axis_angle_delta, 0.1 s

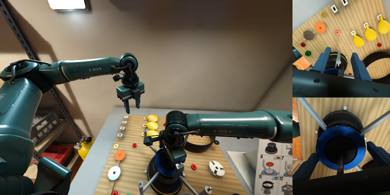R 333 20 152, 0 0 -100, 79 62 0, 110. L 429 220 290, 0 0 -100, 88 -47 0, 46. Base. Camera 112 32 583, 79 30 -54, 35 -94 0

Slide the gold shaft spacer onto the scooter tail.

right position: 0.1 0.0 -0.2; rotation: 0.01 -0.01 1.00 26.2
left position: 0.0 0.0 0.0
base: 0.0 0.0 0.0
